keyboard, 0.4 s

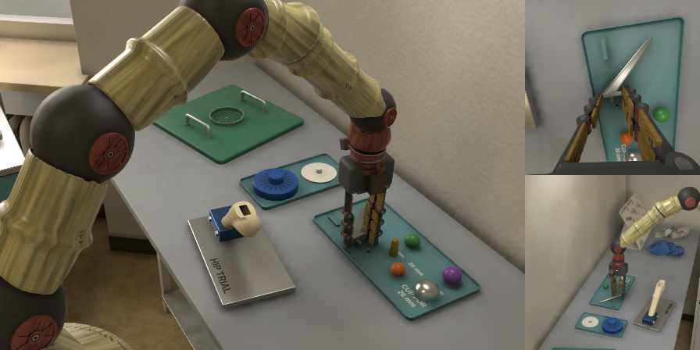R 189 826 1012, 0 100 0, 92 0 38, 37. Base. Camera 1759, 0 56 83, 100 0 0

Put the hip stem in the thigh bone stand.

> d1 r7 x9
